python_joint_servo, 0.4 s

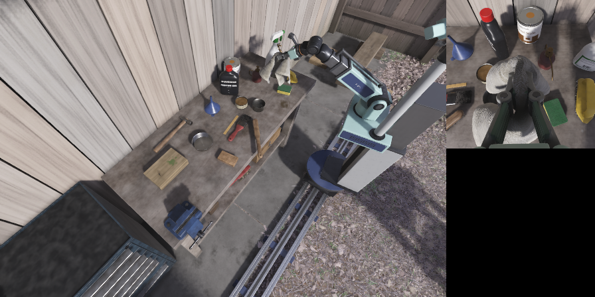R joints -16 122 37 39 -20 -74 -159, 661 103 1306, 78 -11 -61, -14 -99 0, 5. Torso joints 667. Base. Camera 333 1317 2174, 30 -45 -84, -87 -49 -4
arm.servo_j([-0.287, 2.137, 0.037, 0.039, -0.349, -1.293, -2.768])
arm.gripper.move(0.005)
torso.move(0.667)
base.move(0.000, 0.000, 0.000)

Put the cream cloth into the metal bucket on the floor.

arm.servo_j([-0.290, 2.137, 0.037, 0.039, -0.356, -1.295, -2.762])
arm.gripper.move(0.000)
base.move(-0.021, -0.123, -0.072)
